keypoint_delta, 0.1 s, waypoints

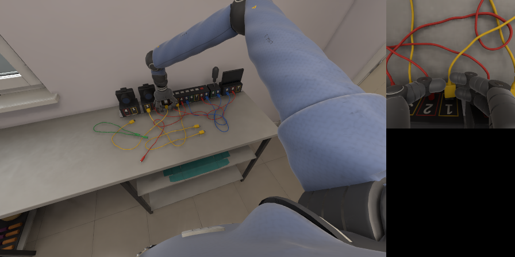R -177 671 757, -1 99 14, -97 3 -24, 10, tips 0 -20 159, 15 7 161, -15 19 160. Base. Head -19 49. Camera 710, 0 76 66, 100 0 0

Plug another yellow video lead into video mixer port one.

R500500503489501498510501503t500508497i500493496m500494497 B500500500 E502500
